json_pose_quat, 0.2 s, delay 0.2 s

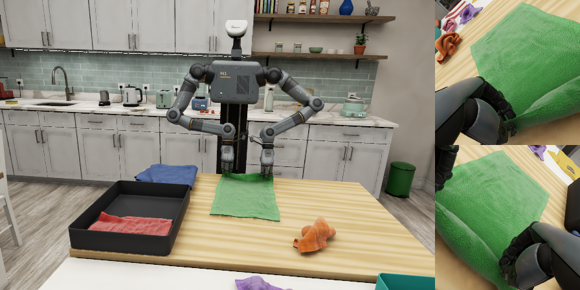R 330 -3 838, -26 -1 -97, 97 1 -26, 0, tips 18 45 121, 24 55 123, 6 57 124, -13 53 121. L 349 184 837, -25 1 -97, -97 -2 25, 2, tips 17 -40 122, 25 -58 124, 6 -59 124, -13 -54 121. Base. Camera 1736 33 1388, -96 -7 -28, -8 100 3
{"right": {"position": [0.330, -0.003, 0.838], "rotation": [0.090, -0.698, -0.704, 0.094], "gripper": 0.000, "thumb": [0.018, 0.045, 0.121], "index": [0.024, 0.055, 0.123], "middle": [0.006, 0.057, 0.124], "ring": [-0.013, 0.053, 0.121]}, "left": {"position": [0.349, 0.184, 0.837], "rotation": [0.085, 0.707, -0.696, -0.094], "gripper": 0.002, "thumb": [0.017, -0.040, 0.122], "index": [0.025, -0.058, 0.124], "middle": [0.006, -0.059, 0.124], "ring": [-0.013, -0.054, 0.121]}, "base": [0.000, 0.000, 0.000]}

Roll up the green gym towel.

{"right": {"position": [0.332, -0.003, 0.845], "rotation": [0.097, -0.697, -0.703, 0.103], "thumb": [0.019, 0.051, 0.119], "index": [0.024, 0.050, 0.121], "middle": [0.006, 0.053, 0.122], "ring": [-0.013, 0.052, 0.121]}, "left": {"position": [0.352, 0.185, 0.843], "rotation": [0.093, 0.705, -0.695, -0.103], "gripper": 0.000, "thumb": [0.018, -0.051, 0.118], "index": [0.024, -0.051, 0.121], "middle": [0.006, -0.054, 0.122], "ring": [-0.013, -0.055, 0.121]}}
